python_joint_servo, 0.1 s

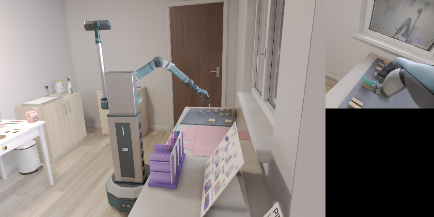R joints 71 51 81 1 34, 327 -678 126, 39 -11 -91, -13 -99 6, 16, tips 15 31 124, 21 62 125, 4 63 125. Torso joints 649. Base. Camera -1855 -683 669, 94 18 -28, 18 -98 -5
arm.servo_j([1.239, 0.893, 1.422, 0.022, 0.589])
arm.gripper.move(0.016)
arm.move_thumb(0.015, 0.031, 0.124)
arm.move_index(0.021, 0.062, 0.125)
arm.move_middle(0.004, 0.063, 0.125)
torso.move(0.649)
base.move(0.000, 0.000, 0.000)

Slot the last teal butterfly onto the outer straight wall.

arm.servo_j([1.240, 0.892, 1.423, 0.022, 0.589])
arm.move_index(0.022, 0.062, 0.126)
arm.move_middle(0.004, 0.062, 0.125)
base.move(0.019, 0.000, 0.002)
